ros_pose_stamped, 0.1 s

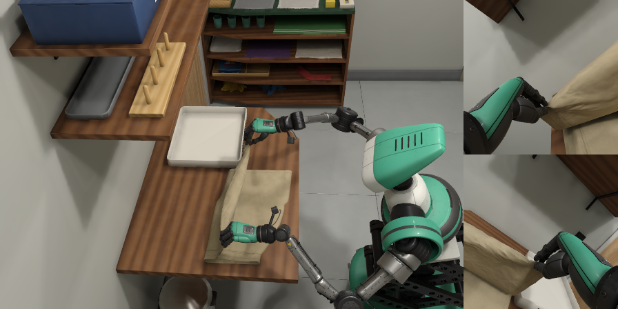R 709 -212 226, 58 4 -81, 81 5 59, 0, tips 15 37 124, 22 52 126, 6 50 126, -13 47 122, -28 49 109. L 759 201 137, 68 0 -73, -73 -2 -68, 0, tips 15 -38 125, 22 -51 126, 4 -50 125, -12 -47 122, -27 -48 109. Base. Camera 513 1145 1552, 14 -69 -71, -99 -12 -7
right_pose: {position: {x: 0.7093, y: -0.2121, z: 0.2255}, orientation: {x: 0.649, y: 0.695, z: 0.226, w: 0.209}}
right_gripper: {position: 0.0000}
right_thumb: {thumb_x: 0.0151, thumb_y: 0.0374, thumb_z: 0.1244}
right_index: {index_x: 0.0216, index_y: 0.0516, index_z: 0.1261}
right_middle: {middle_x: 0.0057, middle_y: 0.0502, middle_z: 0.1264}
right_ring: {ring_x: -0.0125, ring_y: 0.0467, ring_z: 0.1220}
right_little: {little_x: -0.0281, little_y: 0.0491, little_z: 0.1094}
left_pose: {position: {x: 0.7592, y: 0.2015, z: 0.1373}, orientation: {x: -0.664, y: 0.653, z: -0.261, w: 0.256}}
left_gripper: {position: 0.0000}
left_thumb: {thumb_x: 0.0151, thumb_y: -0.0384, thumb_z: 0.1247}
left_index: {index_x: 0.0219, index_y: -0.0514, index_z: 0.1260}
left_middle: {middle_x: 0.0041, middle_y: -0.0499, middle_z: 0.1254}
left_ring: {ring_x: -0.0125, ring_y: -0.0470, ring_z: 0.1219}
left_little: {little_x: -0.0271, little_y: -0.0484, little_z: 0.1093}
base: {forward: 0.0000, left: 0.0000, turn_left: 0.000}

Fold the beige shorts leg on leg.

right_pose: {position: {x: 0.6835, y: -0.2137, z: 0.2051}, orientation: {x: 0.647, y: 0.701, z: 0.224, w: 0.201}}
right_thumb: {thumb_x: 0.0187, thumb_y: 0.0681, thumb_z: 0.1098}
right_index: {index_x: 0.0193, index_y: 0.0313, index_z: 0.1176}
right_middle: {middle_x: 0.0051, middle_y: 0.0397, middle_z: 0.1208}
right_ring: {ring_x: -0.0125, ring_y: 0.0470, ring_z: 0.1220}
right_little: {little_x: -0.0279, little_y: 0.0499, little_z: 0.1094}
left_pose: {position: {x: 0.7451, y: 0.2005, z: 0.1254}, orientation: {x: -0.662, y: 0.653, z: -0.261, w: 0.261}}
left_thumb: {thumb_x: 0.0186, thumb_y: -0.0702, thumb_z: 0.1093}
left_index: {index_x: 0.0190, index_y: -0.0325, index_z: 0.1173}
left_middle: {middle_x: 0.0046, middle_y: -0.0416, middle_z: 0.1205}
left_ring: {ring_x: -0.0125, ring_y: -0.0477, ring_z: 0.1219}
left_little: {little_x: -0.0275, little_y: -0.0491, little_z: 0.1093}
base: {forward: 0.0001, left: 0.0000, turn_left: 0.000}
